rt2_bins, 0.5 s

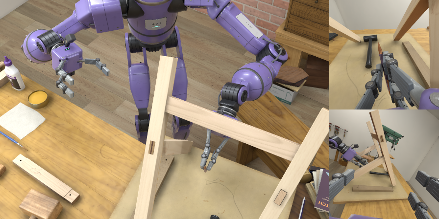R 494 -265 318, 84 54 -7, 54 -82 20, 128. L 764 60 146, 74 -52 -43, -52 -84 13, 8. Camera 1490 -141 1281, -65 7 -76, 16 99 -5

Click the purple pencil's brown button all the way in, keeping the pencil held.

0 128 128 128 128 128 128 0 120 140 111 115 69 116 255
